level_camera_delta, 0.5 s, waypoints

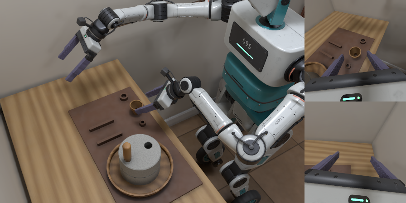R -324 790 895, -68 67 -29, -39 0 92, 128. L -19 937 845, -65 70 29, 41 0 91, 93. Base. Camera 1869, 1 74 67, 100 -2 0

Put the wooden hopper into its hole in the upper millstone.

R500500500500500500501 L471531513500500500484
